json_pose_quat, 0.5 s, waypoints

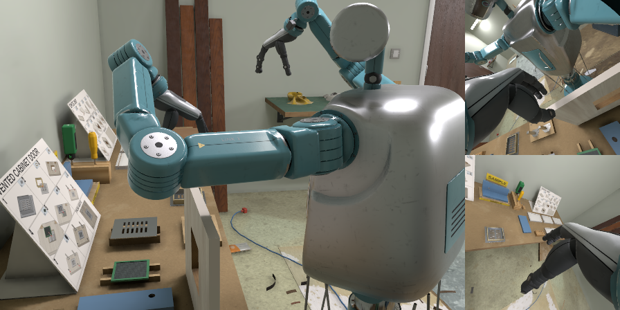R 501 -242 449, 0 0 -100, 100 0 0, 96, tips 15 -12 123, 21 106 124, 4 106 125. L 341 311 328, -3 1 -100, 52 86 -1, 37, tips 15 -21 124, 21 -73 125, 4 -73 125. Base. Camera -333 955 602, 61 -73 -29, -76 -64 1
{"right": {"position": [0.501, -0.242, 0.449], "rotation": [0.001, -0.707, -0.707, 0.000], "gripper": 0.096, "thumb": [0.015, -0.012, 0.123], "index": [0.021, 0.106, 0.124], "middle": [0.004, 0.106, 0.125]}, "left": {"position": [0.341, 0.311, 0.328], "rotation": [0.014, -0.268, -0.963, -0.001], "gripper": 0.037, "thumb": [0.015, -0.021, 0.124], "index": [0.021, -0.073, 0.125], "middle": [0.004, -0.073, 0.125]}, "base": [0.000, 0.000, 0.000]}

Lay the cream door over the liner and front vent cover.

{"right": {"position": [0.502, -0.242, 0.448]}, "left": {"position": [0.342, 0.311, 0.328], "rotation": [0.015, -0.268, -0.963, -0.001], "thumb": [0.015, -0.021, 0.125]}, "base": [-0.084, 0.061, 0.046]}
